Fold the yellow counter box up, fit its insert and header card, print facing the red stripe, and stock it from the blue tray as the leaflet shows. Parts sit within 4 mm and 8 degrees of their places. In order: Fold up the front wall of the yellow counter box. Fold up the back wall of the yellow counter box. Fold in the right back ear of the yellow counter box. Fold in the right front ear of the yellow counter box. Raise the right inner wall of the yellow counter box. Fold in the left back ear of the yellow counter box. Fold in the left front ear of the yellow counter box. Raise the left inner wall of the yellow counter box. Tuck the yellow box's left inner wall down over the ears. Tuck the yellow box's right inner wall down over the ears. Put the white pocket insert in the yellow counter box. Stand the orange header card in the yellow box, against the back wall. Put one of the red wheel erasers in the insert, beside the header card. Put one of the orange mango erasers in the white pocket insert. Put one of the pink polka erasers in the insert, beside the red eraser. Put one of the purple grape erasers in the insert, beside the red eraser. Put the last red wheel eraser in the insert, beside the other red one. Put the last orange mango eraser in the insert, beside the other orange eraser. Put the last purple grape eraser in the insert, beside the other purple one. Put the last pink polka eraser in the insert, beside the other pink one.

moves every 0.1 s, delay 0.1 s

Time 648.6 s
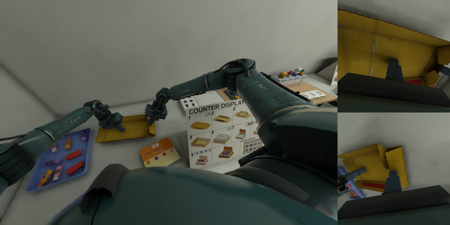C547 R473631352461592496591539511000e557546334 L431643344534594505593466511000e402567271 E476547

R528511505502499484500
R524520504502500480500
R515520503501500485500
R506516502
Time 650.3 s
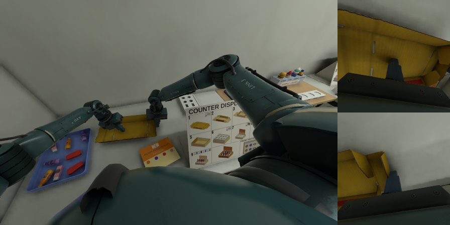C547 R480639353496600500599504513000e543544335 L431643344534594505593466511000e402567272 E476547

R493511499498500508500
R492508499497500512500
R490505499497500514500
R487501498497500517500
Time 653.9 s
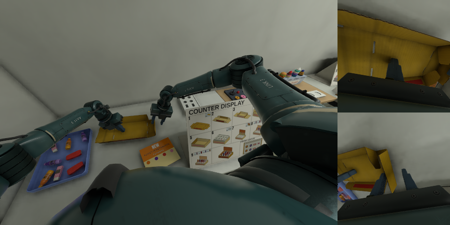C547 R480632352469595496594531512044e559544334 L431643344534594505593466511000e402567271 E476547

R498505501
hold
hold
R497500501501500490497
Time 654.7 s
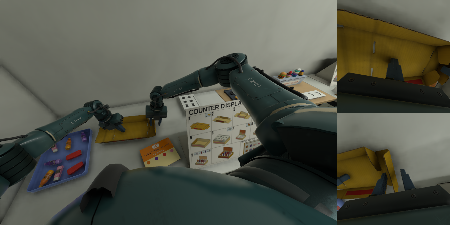C547 R477634352486599498598514512038e547543335 L431643344534594505593466511000e402567271 E476547

R499501501500500500500
R499501501500500500497
R499501501
R500501501500500500497
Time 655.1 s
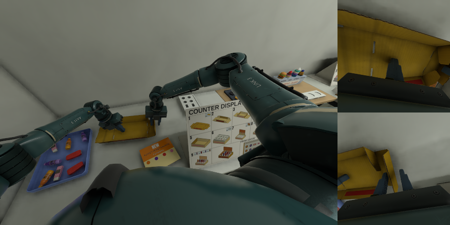C547 R477634352486599498598514512032e547543335 L431643344534594505593466511000e402567271 E476547

R499501501
R499501501500500500497
hold
R500502501500500500497
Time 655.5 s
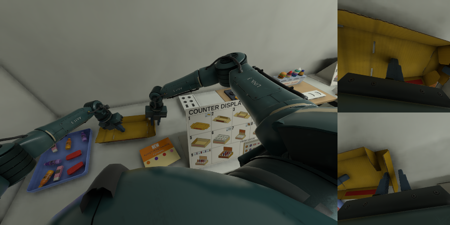C547 R477633352486599499598514512026e547543335 L431643344534594505593466511000e402567271 E476547

hold
R500501501499500500497
hold
R499501501500500500497
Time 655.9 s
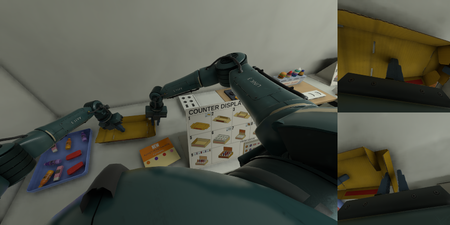C547 R477633352486599498598514512020e547543335 L431643344534594505593466511000e402567271 E476547

hold
R499501501500500500497
hold
R500501501500500500497
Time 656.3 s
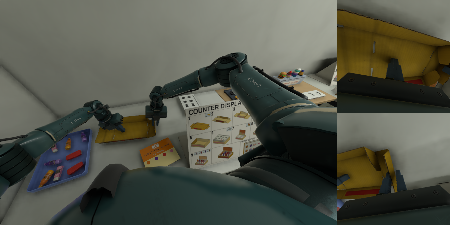C547 R477633352486599499598514512014e547543335 L431643344534594505593466511000e402567271 E476547

hold
R500501502499500500497
hold
R499502501500500499497
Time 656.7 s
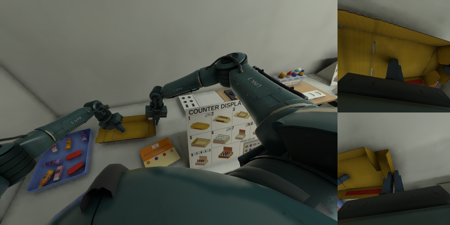C547 R477633352486599498598514512006e548543335 L431643344534594505593466511000e402567271 E476547

hold
hold
R498500501
R497498500
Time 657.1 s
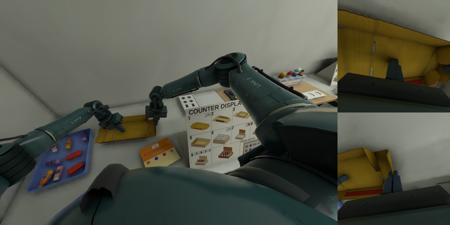C547 R478633352487599499598513512001e547543335 L431643344534594505593466511000e402567271 E476547

R496494500500500499500
R494492500500500496500
R492491500501500494500
R489491500501500492500e476491499
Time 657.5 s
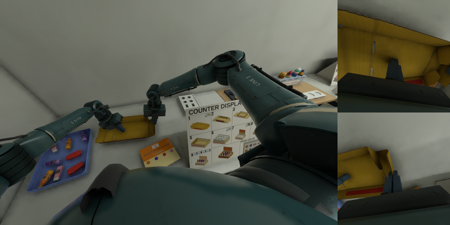C547 R476630352492600499599508513001e543540335 L431643344534594505593466511000e402567271 E476547

R488492500501500491500e473491497
R485493499501500490500
R484494499501500489500
R482496500502500488500
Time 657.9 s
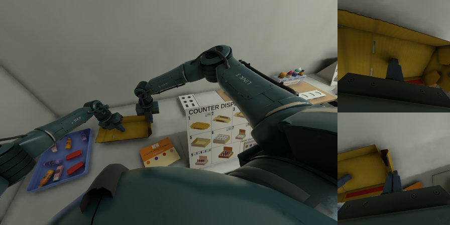C547 R470626351508600501599492512001e530538333 L431643344534594505593466511000e402567271 E476547

R482499500502500487500
R481501500502500486500
R481503500502500487500
R487504500502500492500
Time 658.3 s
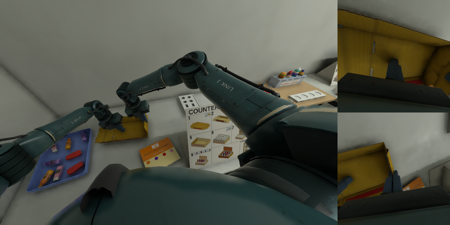C547 R463625350528596503595472512001e512541327 L431643344534594505593466511000e402567271 E476547

R495503501501500497500
R499503502
hold
hold
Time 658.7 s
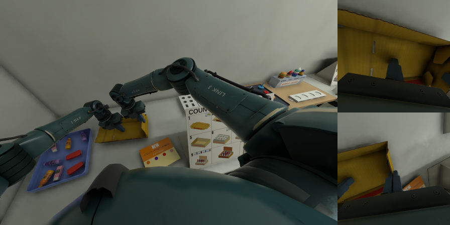C547 R462625350531595503594469512001e509543325 L431643344534594505593466511000e402567271 E476547

R499503502500500501521
hold
hold
hold
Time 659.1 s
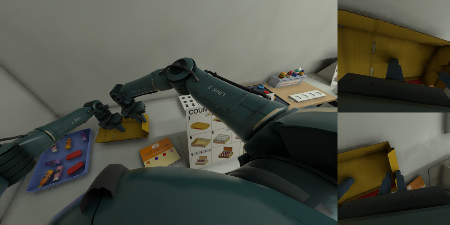C547 R462625350531595503594469512022e509543325 L431643344534594505593466511000e402567271 E476547

R500499502500500501500 L500507499
R502489502499500507500 L500486500
R504479502498500514500 L497464504502499502500
R500476500498500519500 L483455523512497510500
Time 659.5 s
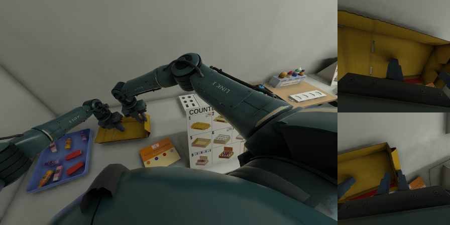C547 R463621350521598502597479512022e517537328 L431636343533594505594467511000e399563270 E476547

R492485497497500521478 L467465540520496519500
R478515496496500526500 L457481552523495522500
R468544495495500531500 L455493554523496521500
R474556495496500527500 L465502542518497516500
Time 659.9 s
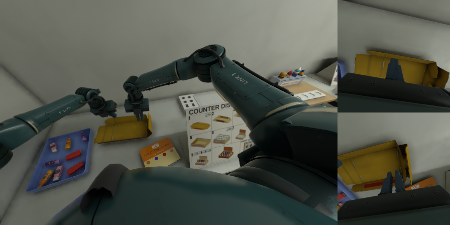C547 R455626349483599498598517513000e531542333 L415627364504593536599492511000e399556272 E476547

R486552498497501519500 L479507526512498510500
R494539499499501510500e502529496 L490507512506499506500
R500526500e497515497
R508513502
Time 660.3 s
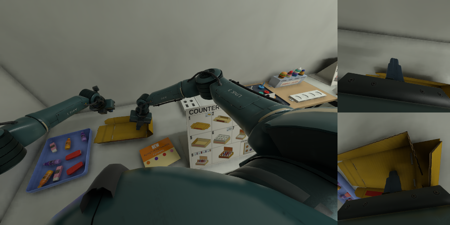C547 R451641349466594496593534511000e533554332 L409629371494588546599500512000e402558274 E476547

R519511504
R526511507
R527511507
hold
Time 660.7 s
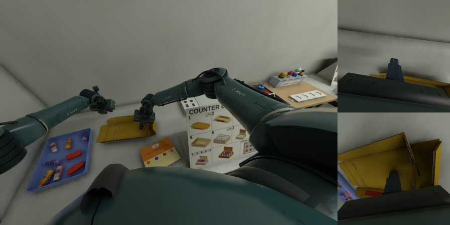C547 R456640351464593496593536511000e537553333 L409629371494588547599500512000e402558275 E476547

R509512501
hold
R504510500
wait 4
L499502502
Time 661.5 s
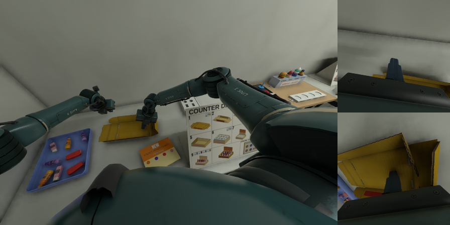C547 R458641351465594497593535511000e540553333 L409629371494588546599500512000e402558275 E476547

hold
L499502501
hold
hold
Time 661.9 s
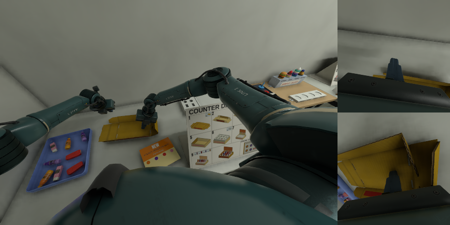C547 R458641351465594497593535511000e540553333 L409629371494588547599500512000e402558275 E476547

R510511501 L497519499500499500500
R515511501 L494535495
R514512501 L497533483
R508513500 L504519472
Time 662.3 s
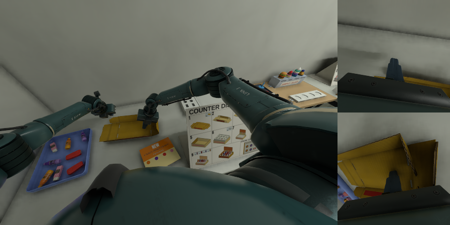C547 R460641351464593497593536511000e542553333 L408639368494588546599500513000e402563273 E476547

R506512500 L513508464
L523507461
L537508471499500499500
R506511500499500498500 L543504487
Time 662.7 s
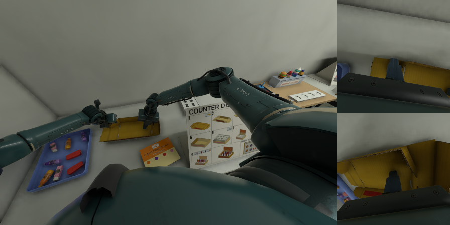C547 R460641352464593497593536512000e542553333 L416640353494588547599500513000e391562265 E476547

L544502504e518502515
L540498514e524500520
L524479511e510490512
L508463500e492480501
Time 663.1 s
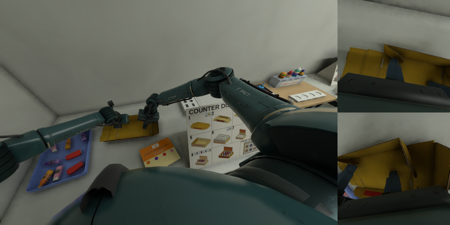C547 R460641351464593496592537511000e542553333 L432637355494588547599500513000e398561271 E476547

L494469482
L487486466
L482498457
L481501454
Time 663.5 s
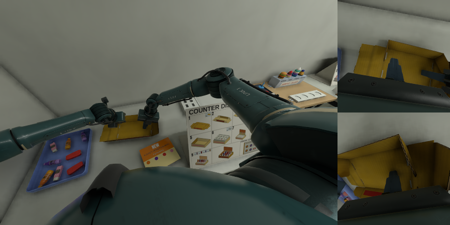C547 R460641351464593496592536511000e542553333 L427629343494588547599500513000e386556262 E476547

L481503452500500500500
L481503453
L480503453e476494460
L481504456
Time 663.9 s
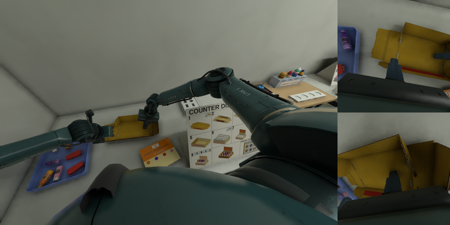C547 R460641351464593496592536511000e542553333 L419629323494588547599500513000e375555245 E476547

L485514471
L489524490
R506512500 L493529512
L496527529
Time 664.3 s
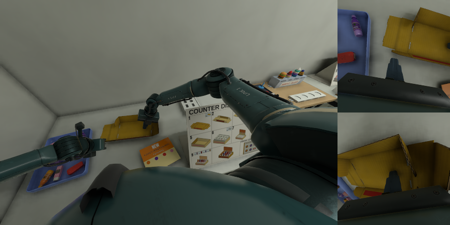C547 R460641351464593496592536511000e542553333 L414636316494588547599500513000e372556238 E476547

L502517540
L508505543e519502535
L522499539
L534499529
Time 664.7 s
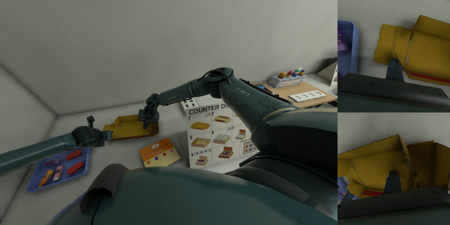C547 R460641352464593496592536511000e542553333 L416641332494588547599500513000e378560250 E476547

L544499512
L544496500
L529480497e505493509
L506465500e494479503
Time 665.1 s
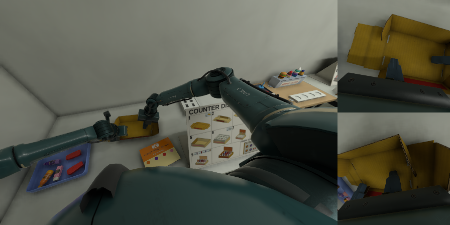C547 R460641351464593496592536511000e542553333 L434637335494588547599500513000e387562261 E476547

L479469504500500501500
L460484506
L448494508499500502500
L444497508
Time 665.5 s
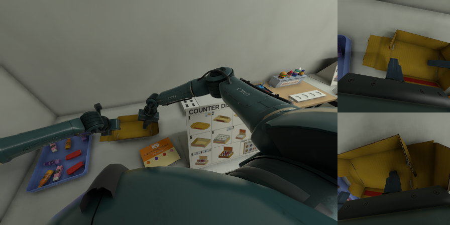C547 R460641351464593496592536511000e542553333 L420628338492588547599502513000e381554256 E476547

L443498508499500502500
L446501508499500502500
L458513506500500502500e497500495
L471526504500500502500
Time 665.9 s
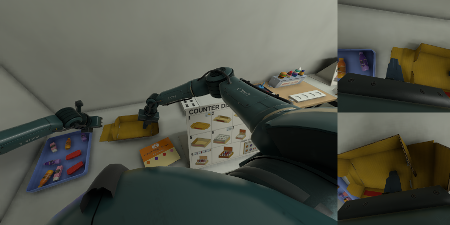C547 R460641351464593496592536511000e542553333 L398630341490588546599504513000e377553251 E476547

L486535502
L495535502
L500526501
L501516501
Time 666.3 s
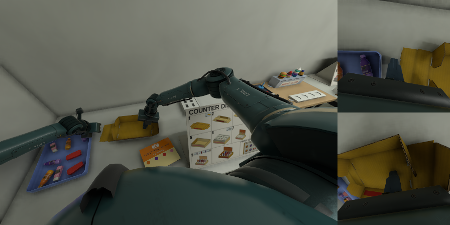C547 R460641351464593496592536511000e542553333 L395643341489588546599505513000e380559253 E476547

L501508500
hold
hold
L507504500499498500500
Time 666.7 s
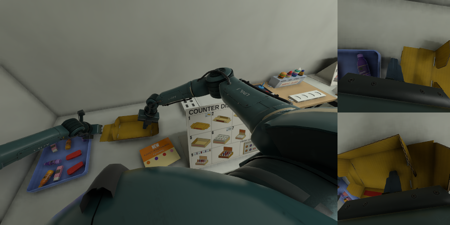C547 R460641352464593496592536511000e542553333 L395644341489588547599505513000e380560253 E476547

L512504500499496499500
L513504501
L511503501
L509497501
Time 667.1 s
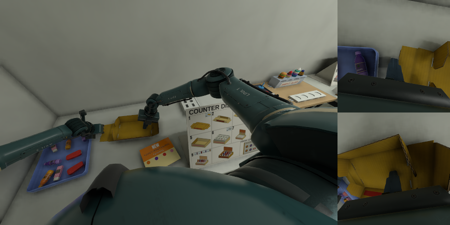C547 R460641352464593496592536511000e542553333 L397644341487588546598506517000e381561254 E476547

L508489501
L510480502
L511480503
L498496501501501497500e496494497
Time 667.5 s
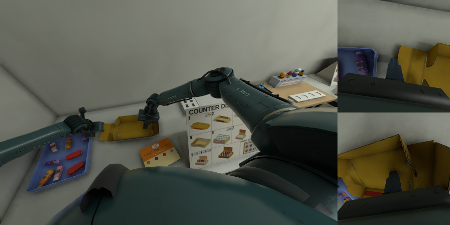C547 R461641352464593496593536511000e542553333 L400637341487588545598506517000e380558254 E476547

L483513498501500496500
L483521498500500496500
L495519500500500497500
L508511502501500497500
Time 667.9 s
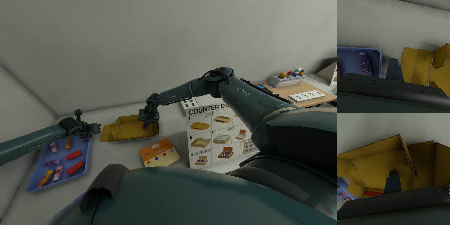C547 R461641352464593496593536511000e542553333 L395643341492588546599500516000e380560252 E476547

L513503502501500496500
L514497502501501487500
L512490502503501477500
L508483502505500474500
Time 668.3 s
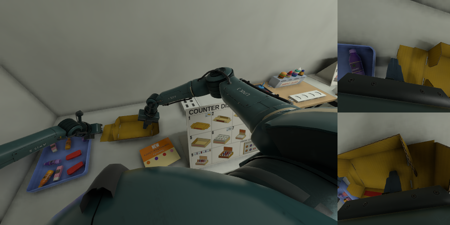C547 R460641351464593496593536511000e542553333 L400642341508587548597482516000e378560249 E476547

L509480502505500476500
L516478504503501483500
L522478505502501490500
L526480506
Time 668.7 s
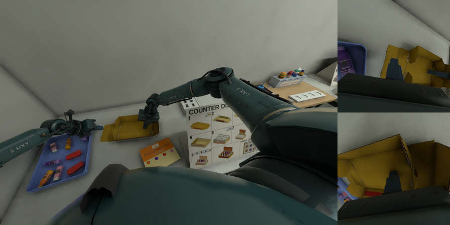C547 R460641352464593496593536511000e542553333 L406632342530579553589457514000e376561245 E476547

L527484506
L530488506
L529490506
L518485504
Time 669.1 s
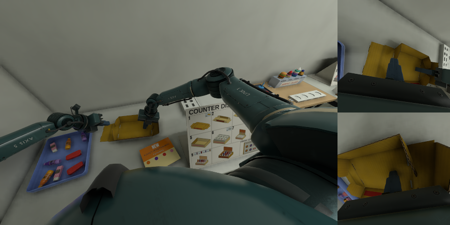C547 R460641352464593496593536511000e542553333 L418626344531579553589456514000e377558249 E476547

L501478501498500500540
L480480496491503499540
L466489493485507497540
L467508493488506497540
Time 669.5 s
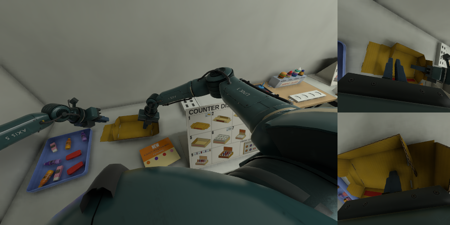C547 R460641352464593496593536511000e542553333 L412618343534584542589457515016e376554249 E476547

L476525495495503498540
L490531498499501500535
L502527502
L509522503
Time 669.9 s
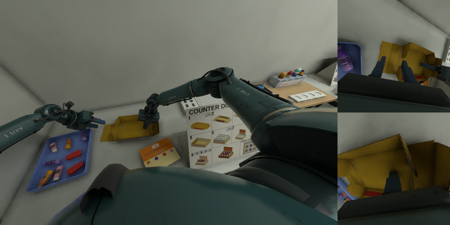C547 R461641352464593496593536511000e542553333 L407629342536585538589456514052e379559250 E476547

L508517502
L504510501
hold
hold
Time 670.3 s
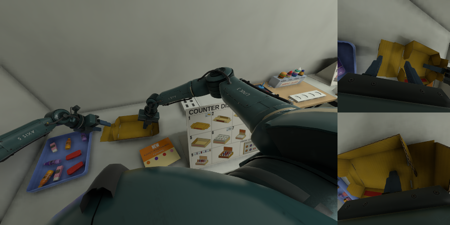C547 R460641352464593496593536511000e542553333 L409633342536585538589456514060e380561251 E476547

hold
L488506498490502507460
L476510495480505514460
L472511494476506517460
L474513492476505518460
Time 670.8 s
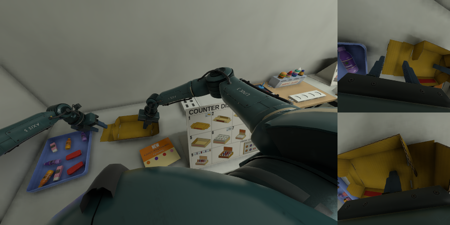C547 R460641352464593496593536511000e542553333 L401636340523596516595475516041e386558261 E476547

L481518495483502520460
L490523498491500521500
L496521500496500515500
L499515501499500507500
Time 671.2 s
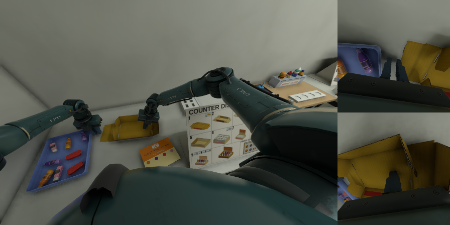C547 R460641352464593496593536511000e542553333 L396644338497600499599503516005e396559270 E476547

L499508501
L497507500500500501500
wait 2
L503507502500500500500
L507506502500500499500
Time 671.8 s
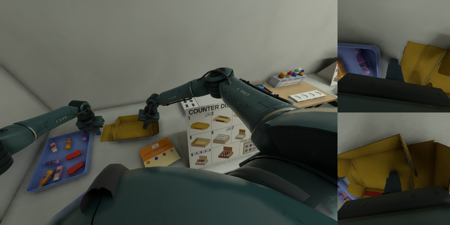C547 R460641352464593497592536512000e542553334 L396644339495600499599505517000e397559271 E476547

L509505503
L510505503
L511503503
L509500502
